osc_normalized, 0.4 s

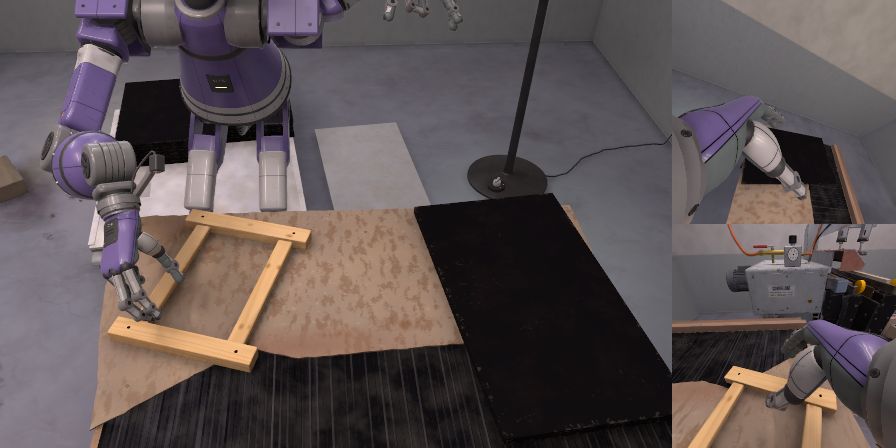R 692 21 102, 19 55 -82, 97 -23 7, 71, tips 15 4 124, 24 90 126, 6 90 125, -10 40 66. L 366 414 408, 82 16 -55, 31 -93 20, 96, tips 15 12 123, 24 -105 124, 6 -106 125, -10 -40 66. Camera 1378 307 839, -76 -2 -65, -3 100 0

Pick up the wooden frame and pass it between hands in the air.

[0.124, 0.094, -0.307, -0.007, 0.010, 0.007, -0.49, 0.000, 0.000, 0.000, 0.000, 0.000, 0.000, 0.000, 0.000, 0.000, 0.000, 0.000, 0.000, 0.000, 0.000, 0.000, 0.000, 0.000, 0.000, -1.00, 0.000, 0.000, 0.000, 0.000, 0.000, 0.000, 0.000, 0.000, 0.000, 0.000, 0.000, 0.000]
